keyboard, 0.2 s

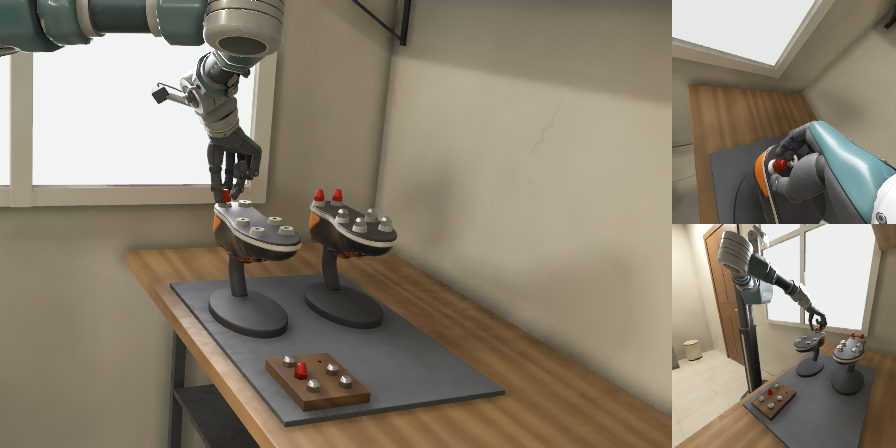R -165 330 1436, 0 100 0, 37 0 93, 25, tips 15 27 125, 24 67 125, 6 68 125, -10 40 66, -21 39 60. Base. Camera 533, 2 25 97, 100 -10 0

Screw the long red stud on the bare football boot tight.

> f1 w1 q4 x1
